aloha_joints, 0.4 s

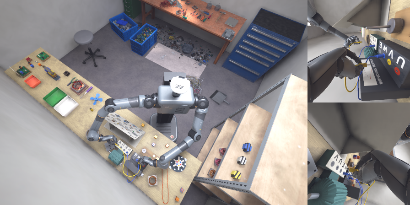R joints 49 96 -116 66 6 92 -36, 372 -521 151, 60 50 -62, -62 78 3, 0, tips 24 40 123, 25 63 124, 6 40 64, -13 38 60. L joints 51 5 -52 66 106 -40 -125, 544 -278 150, 47 -72 -51, 72 65 -26, 0, tips 26 -54 117, 26 -75 125, 6 -40 65, -13 -37 59. Torso joints 729. Base. Camera 590 -193 1517, -43 2 -90, -1 100 2
[0.883, 0.080, -0.904, 1.157, 1.846, -0.697, -2.183, 0.00, 0.026, -0.054, 0.117, 0.026, -0.075, 0.125, 0.006, -0.040, 0.065, -0.013, -0.037, 0.059, 0.859, 1.681, -2.032, 1.146, 0.101, 1.600, -0.628, 0.00, 0.024, 0.040, 0.123, 0.025, 0.063, 0.124, 0.006, 0.040, 0.064, -0.013, 0.038, 0.060, 0.729, 0.000, 0.000, 0.000]

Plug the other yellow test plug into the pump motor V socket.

[0.838, 0.019, -0.864, 1.037, 1.870, -0.756, -2.326, 0.00, 0.029, -0.075, 0.102, 0.024, -0.049, 0.119, 0.006, -0.039, 0.065, -0.013, -0.037, 0.060, 0.794, 1.567, -2.037, 1.036, 0.108, 1.629, -0.703, 0.00, 0.026, 0.058, 0.116, 0.024, 0.047, 0.118, 0.006, 0.040, 0.064, -0.013, 0.038, 0.060, 0.729, 0.000, 0.000, -0.001]
